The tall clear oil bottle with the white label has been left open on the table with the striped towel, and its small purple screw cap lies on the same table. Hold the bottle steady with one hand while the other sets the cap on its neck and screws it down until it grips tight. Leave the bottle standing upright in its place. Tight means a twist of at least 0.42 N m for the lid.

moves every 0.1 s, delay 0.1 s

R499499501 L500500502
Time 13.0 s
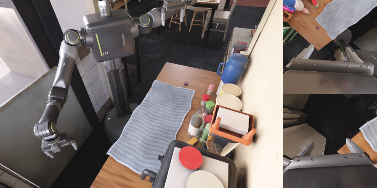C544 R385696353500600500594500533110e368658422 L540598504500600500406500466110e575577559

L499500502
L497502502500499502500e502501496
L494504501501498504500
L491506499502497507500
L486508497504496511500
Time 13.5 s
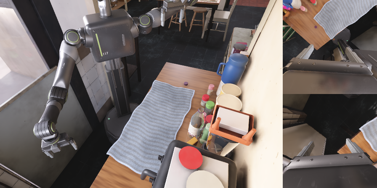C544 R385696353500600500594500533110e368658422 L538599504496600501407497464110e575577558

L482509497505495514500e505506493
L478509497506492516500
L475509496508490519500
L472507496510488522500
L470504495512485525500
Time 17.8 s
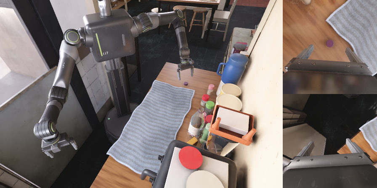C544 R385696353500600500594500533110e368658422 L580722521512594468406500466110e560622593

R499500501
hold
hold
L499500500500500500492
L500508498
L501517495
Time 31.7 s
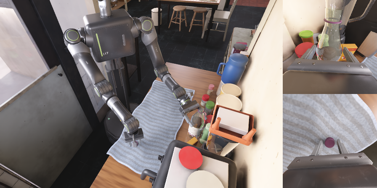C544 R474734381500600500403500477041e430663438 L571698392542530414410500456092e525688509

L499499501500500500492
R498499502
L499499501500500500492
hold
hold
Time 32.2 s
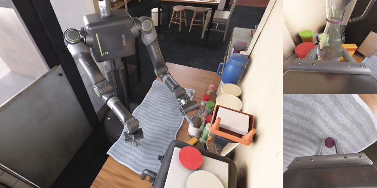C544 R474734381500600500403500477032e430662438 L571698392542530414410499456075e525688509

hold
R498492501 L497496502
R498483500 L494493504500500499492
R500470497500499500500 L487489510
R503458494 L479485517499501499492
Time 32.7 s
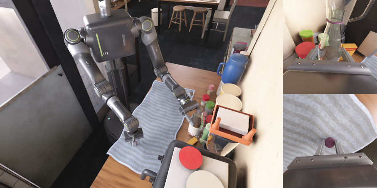C544 R474731381500600500403500477032e430663438 L570698392542530414410500456073e524688510

R508451490499499500500 L469486517499504500500
R512451488500498500500 L461490511499508500500
R514450487 L455494499499513499500
R513450487500499500500 L452497487499517499500
R512450490500499500500 L450497482499518500500
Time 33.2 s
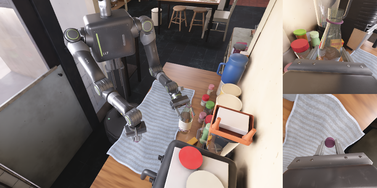C544 R480706374500600500403500474032e434653432 L553694398532530410406500467072e514692516

R510448494500498499500 L450496481499519500500
R506447499 L450496482499520499500
R504448504500499500500 L450496483499519499500
R503453512500499500500 L450497483499519500500
R506461519500498500500 L450497483499519500500
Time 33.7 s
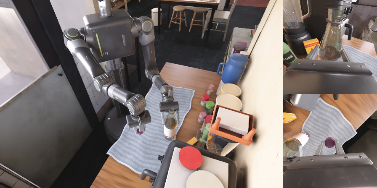C544 R486678371500600500404500472032e438639426 L527694388499530405400500501072e506692510

R516474523 L454498485500517499500
R527484525 L460499487499515499500
R530492523500499500500 L471502491499510500500
R528497519 L482504494500505500500
R520499513 L490502497
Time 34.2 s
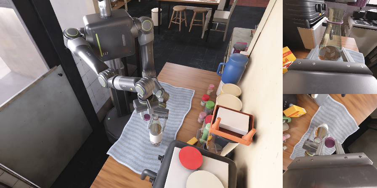C544 R497665382500600500405500469032e446634430 L505695380472530409404500529072e501690501

R510500508 L494500499
hold
L498499501
R497499502
R498499502
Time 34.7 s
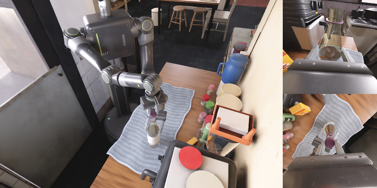C544 R503665385500600500405500469032e449631432 L502697379471530409405500530072e500689500

hold
hold
hold
hold
hold
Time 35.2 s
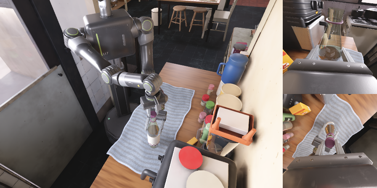C544 R503665386500600500405500469032e449631432 L502697379471530409405500530072e500689500

hold
R498500500
R497501498501500500500
R497502497
R498503498
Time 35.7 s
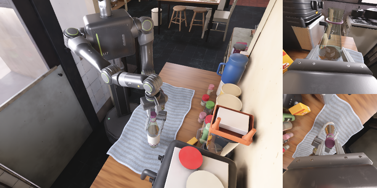C544 R503666385500600501405500469032e449630431 L502697379471530409405500530072e500689500

R498503500
R498503502
R498503502
R498503502
R498503502
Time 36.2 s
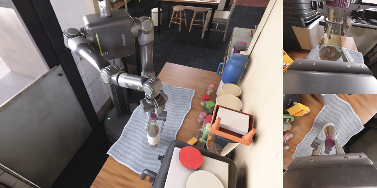C544 R503668384500600501405500469032e449629431 L502697379471530409405500530072e500689500

R498504502
R498504502
R497503502
R497503502
R498503502
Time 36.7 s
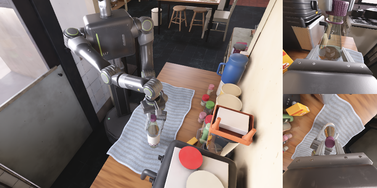C544 R503670384500600501405500469032e449630431 L502697379471530409405500530072e500689500

R498502502
hold
R497499502
hold
hold
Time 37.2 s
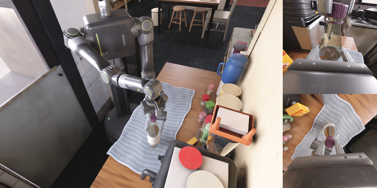C544 R503671384500600500405500469032e449631431 L502697379471530409405500530072e500689500

hold
hold
hold
R498500502500507500500
R498500502500520500500
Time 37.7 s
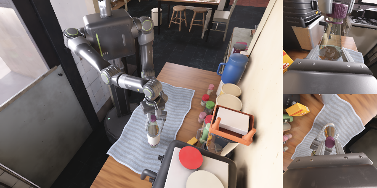C544 R503671384500600501405500469032e449631431 L502697379471530409405500530072e500689500

R498500502500533500500
R498501502500542501500
R497501502500546501500
R497500502500547501500
R497500502500547501500
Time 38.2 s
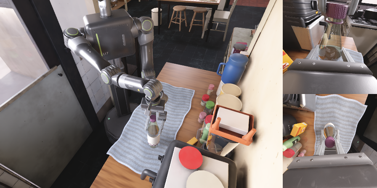C544 R503671384501600501405500531032e449631432 L502697379471530409405499530072e500689500

R496501502501547501500
R496501503501547501500
R496500503501547502500
R497501503501547502500
R497501503502547502500
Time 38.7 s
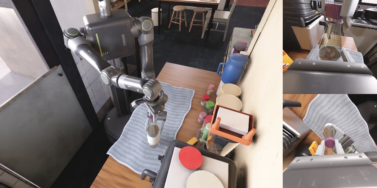C544 R503671384502600500465501594032e449632432 L502697379471530409405500531072e500689500

R497501503502547501500
R497500503502547501500
R496501503502547501500
R497501503502547501500
R497501503501547501500
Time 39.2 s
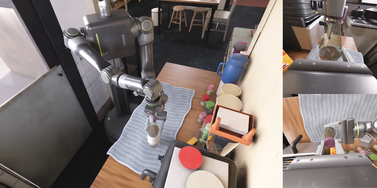C544 R503671383501600500551500586032e449631432 L502697379471530409405500531072e500689500

R497501503501547500500
R497500503501547500500
R497500503501547501500
R497501503501547501500
R497501503501547501500
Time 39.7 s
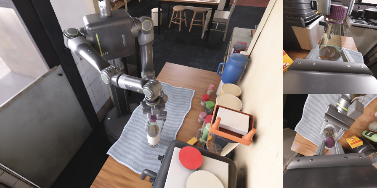C544 R503671384501600500599499514032e449631432 L502697379471530409405500530072e500689500

R497501503501546501500
R497500503501542501500
R497500503501536501500 L499498501
R497501503501527501500
R497501503501519501500
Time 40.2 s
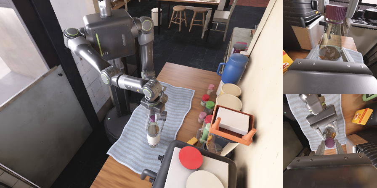C544 R503671383502600500578499438032e448632432 L502697379471530409405499531072e500689500

R497501503501515502500
R497501503501514502500
R497501503501515501500
R496501503501515501500
R496500503502515501500
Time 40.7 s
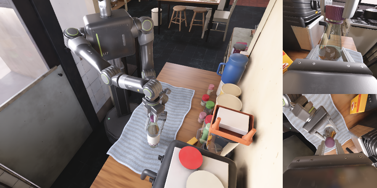C544 R503672383501600499556499417032e449632432 L502697379470530409405499531072e500689500

R497500503502515501500
R497501503501513501500
R498499502500495500500 L499498501500500500500
hold
hold
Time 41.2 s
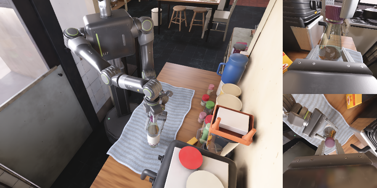C544 R503672384501600499543499410032e449632432 L502697379469530410405500532072e501689500

hold
L498498502
R497499502500501500500
R497499502500506500500
R497499502500509500500
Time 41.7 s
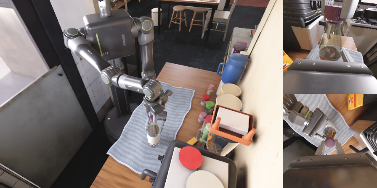C544 R503672384501600500545499410032e449632432 L502697379470530410405500532072e500689500

R498499501500512499500
R498499501500511499500
hold
R498499501500504500500
hold
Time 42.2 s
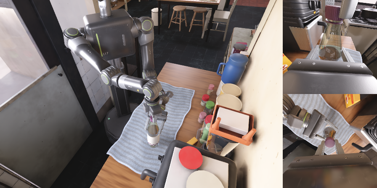C544 R503671384501600500534499406032e448632432 L502697379467530411406499535072e502689499

hold
R497499502
hold
hold
R498499502499506500500
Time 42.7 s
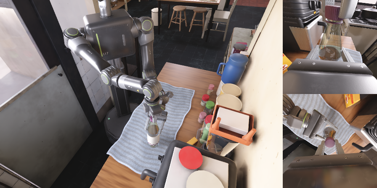C544 R503671383502600500533500406032e448632432 L502697379467530410406499534072e501689499

R498499502499510500500
R498499502500511500500
R497499501500510500500
R497499501500509500500
hold
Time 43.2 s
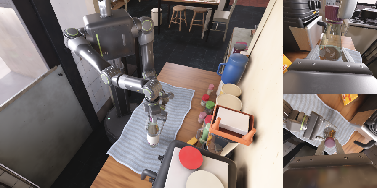C544 R503671384501600500523500403033e449632432 L502697379467530411406499535072e502689499

hold
hold
hold
hold
R497499502
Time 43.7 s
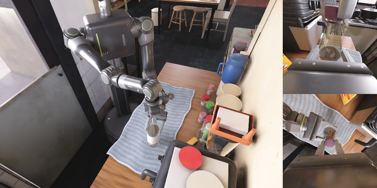C544 R503671383501600500520500402032e449632432 L502697379467530411406499535072e502689499

hold
R497500502499504500500
hold
hold
R498500502500501500534
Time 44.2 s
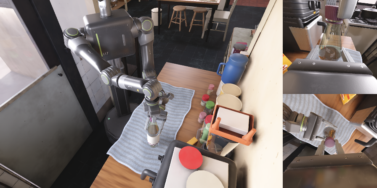C544 R503671384501600499519499402032e448633432 L502697379467530410406500535072e502689499

hold
hold
hold
hold
hold
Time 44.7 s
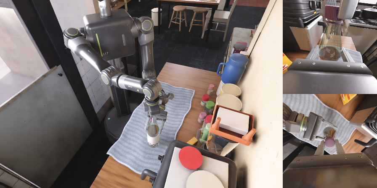C544 R503672384501600500520499402042e448633432 L502697379468530410406499533072e501689500

hold
hold
R498496502
R498492502
R495488500
